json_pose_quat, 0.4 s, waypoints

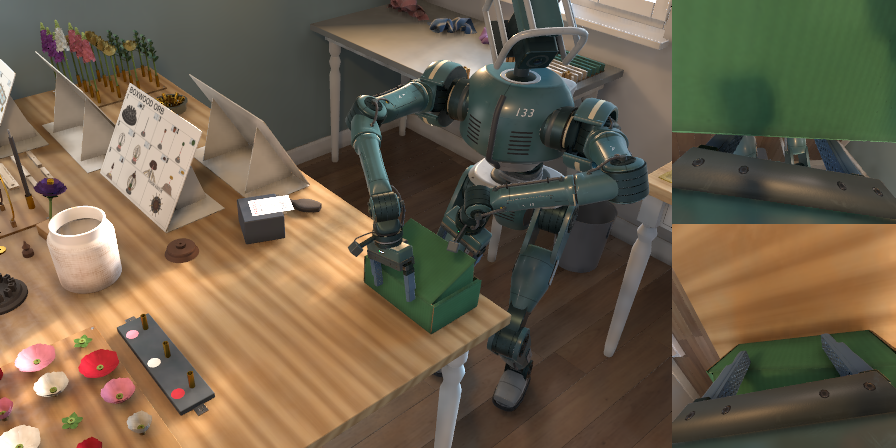R 581 -13 68, 5 21 -98, -24 -94 -22, 100. L 401 51 93, -24 -28 -93, -11 -94 32, 88. Base. Camera 1647 609 1109, -66 -49 -57, -60 80 0
{"right": {"position": [0.581, -0.013, 0.068], "rotation": [0.109, -0.986, 0.125, -0.014], "gripper": 0.100}, "left": {"position": [0.401, 0.051, 0.093], "rotation": [0.154, 0.979, -0.074, -0.110], "gripper": 0.088}, "base": [0.000, 0.000, 0.000]}

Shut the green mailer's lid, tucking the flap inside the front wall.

{"right": {"rotation": [0.108, -0.986, 0.125, -0.014], "gripper": 0.099}, "left": {"position": [0.393, 0.060, 0.054], "rotation": [0.136, 0.974, -0.118, -0.140]}}
